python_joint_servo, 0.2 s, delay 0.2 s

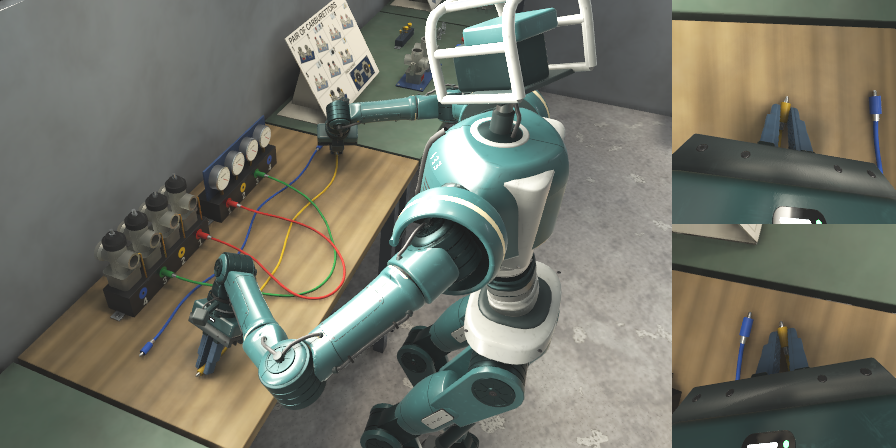R joints 50 52 -59 85 -145 87 -86, 533 -443 16, 23 -48 -85, -90 -43 0, 12. L joints 52 55 -69 103 -139 100 -60, 455 377 16, 12 49 -86, 97 -25 0, 12. Torso joints 394. Base. Camera -90 992 1023, 31 -71 -64, -92 -40 1
right.servo_j([0.866, 0.908, -1.029, 1.479, -2.531, 1.516, -1.501])
right.gripper.move(0.012)
left.servo_j([0.901, 0.959, -1.199, 1.791, -2.426, 1.737, -1.055])
left.gripper.move(0.012)
torso.move(0.394)
base.move(0.000, 0.000, 0.000)

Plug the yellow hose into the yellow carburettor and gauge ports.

right.servo_j([0.907, 0.956, -1.002, 1.640, -2.478, 1.552, -1.607])
right.gripper.move(0.000)
left.servo_j([0.971, 0.980, -1.192, 1.894, -2.397, 1.745, -1.206])
left.gripper.move(0.000)
